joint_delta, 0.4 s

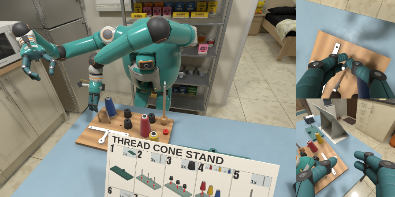R joints 56 70 3 100 103 -76 69, 556 -264 1127, 48 69 -53, 82 -57 0, 34, tips 0 -26 146, 12 25 147, -12 25 147. L joints 132 19 -104 88 -85 56 -65, 475 -143 908, 30 -12 -95, -91 -33 -25, 0, tips 0 8 145, 12 -4 145, -12 -9 147. Torso joints 434. Base. Camera 962 313 1409, -75 -27 -60, -30 95 -4

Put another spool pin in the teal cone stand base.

R501501501501501500501500t500500500i500500500m500500500 L545579519519560545461501t500497499i500500500m500504498
